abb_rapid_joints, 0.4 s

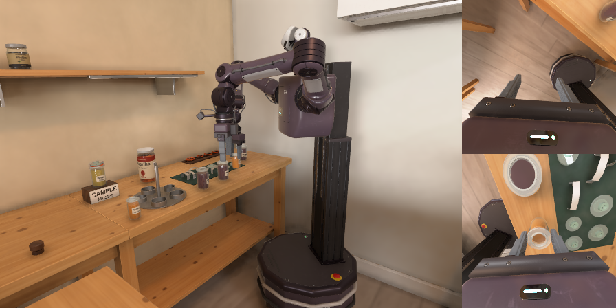R joints -53 142 41 133 -54 6 142, 343 -173 105, 0 0 -100, 55 -84 0, 47. L joints 138 53 -133 111 -79 25 117, 447 290 233, -1 0 -100, -38 -93 0, 73. Torso joints 618. Base. Camera 560 1287 494, -13 -96 -25, -99 14 -3
T_ROB_R: MoveAbsJ [-53.0,142.2,41.4,133.4,-54.2,5.6,141.7], vmax, fine, tool0;
T_ROB_R: g_MoveTo 47.1;
T_ROB_L: MoveAbsJ [138.2,52.9,-132.6,110.8,-79.3,24.5,117.4], vmax, fine, tool0;
T_ROB_L: g_MoveTo 72.7;
Set_torso [617.6];
Set_base [0.0,0.0,0.0];

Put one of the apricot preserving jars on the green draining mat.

T_ROB_R: MoveAbsJ [-54.4,142.6,40.8,132.7,-53.5,4.3,141.2], vmax, fine, tool0;
T_ROB_R: g_MoveTo 38.0;
T_ROB_L: MoveAbsJ [138.1,52.7,-132.5,110.8,-79.2,24.6,117.6], vmax, fine, tool0;
